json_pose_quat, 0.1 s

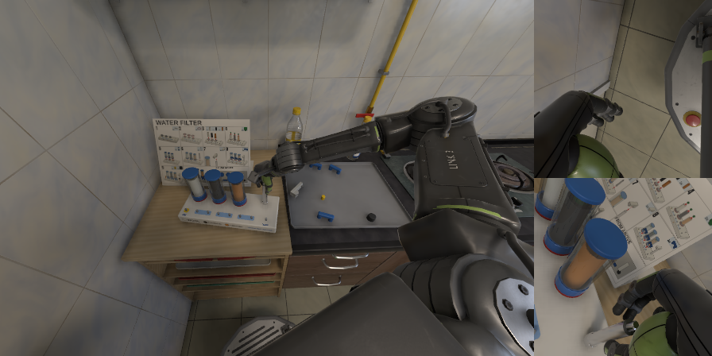R 494 -208 966, -1 -1 -100, 99 17 -1, 28, tips 15 26 125, 24 69 126, 6 68 126, -10 41 66, -21 39 59. L 28 256 493, -76 -24 -61, -39 -59 71, 96, tips 15 12 123, 21 -106 124, 4 -106 125, -13 -107 122, -28 -104 102. Base. Head -25 45. Camera 96 -35 1448, 64 -30 -71, -42 -91 0
{"right": {"position": [0.494, -0.208, 0.966], "rotation": [0.001, -0.646, -0.763, 0.004], "gripper": 0.028, "thumb": [0.015, 0.026, 0.125], "index": [0.024, 0.069, 0.126], "middle": [0.006, 0.068, 0.126], "ring": [-0.010, 0.041, 0.066], "little": [-0.021, 0.039, 0.059]}, "left": {"position": [0.028, 0.256, 0.493], "rotation": [0.288, 0.824, -0.352, -0.337], "gripper": 0.096, "thumb": [0.015, 0.012, 0.123], "index": [0.021, -0.106, 0.124], "middle": [0.004, -0.106, 0.125], "ring": [-0.013, -0.107, 0.122], "little": [-0.028, -0.104, 0.102]}, "base": [0.000, 0.000, 0.000], "head": [-0.436, 0.785]}

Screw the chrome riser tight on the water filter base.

{"right": {"position": [0.494, -0.208, 0.967], "gripper": 0.025, "thumb": [0.016, 0.028, 0.125], "index": [0.024, 0.066, 0.126], "middle": [0.006, 0.065, 0.126], "ring": [-0.010, 0.041, 0.065], "little": [-0.022, 0.039, 0.059]}, "left": {"position": [0.028, 0.257, 0.493]}, "head": [-0.434, 0.785]}
